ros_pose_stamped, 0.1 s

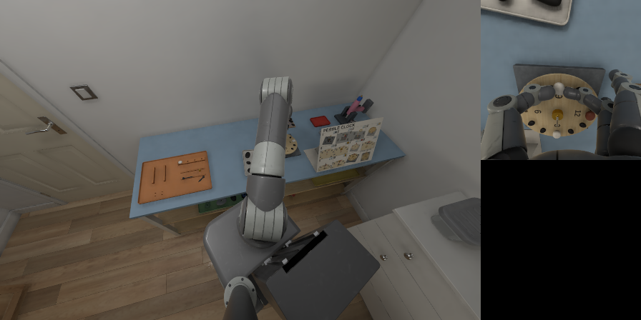R 463 -488 59, 0 0 -100, 93 -36 0, 13, tips 0 -22 158, 30 95 177, 0 14 161, -30 95 177. Base. Head -34 57. Camera -2 117 940, 46 -31 -83, -56 -83 0
pose: {position: {x: 0.4632, y: -0.4883, z: 0.0593}, orientation: {x: 0.826, y: 0.564, z: -0.001, w: 0.000}}
gripper: {position: 0.0125}
thumb: {thumb_x: 0.0000, thumb_y: -0.0218, thumb_z: 0.1584}
index: {index_x: 0.0303, index_y: 0.0947, index_z: 0.1766}
middle: {middle_x: 0.0000, middle_y: 0.0141, middle_z: 0.1606}
ring: {ring_x: -0.0303, ring_y: 0.0950, ring_z: 0.1765}
base: {forward: 0.0000, left: 0.0000, turn_left: 0.000}
head: {pan: -0.592, tilt: 0.988}

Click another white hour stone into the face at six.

pose: {position: {x: 0.4618, y: -0.4883, z: 0.0565}, orientation: {x: 0.826, y: 0.564, z: -0.002, w: 0.000}}
gripper: {position: 0.0000}
thumb: {thumb_x: 0.0000, thumb_y: -0.0160, thumb_z: 0.1552}
index: {index_x: 0.0303, index_y: 0.0950, index_z: 0.1763}
middle: {middle_x: 0.0000, middle_y: 0.0068, middle_z: 0.1575}
ring: {ring_x: -0.0303, ring_y: 0.0953, ring_z: 0.1761}
head: {pan: -0.590, tilt: 0.987}
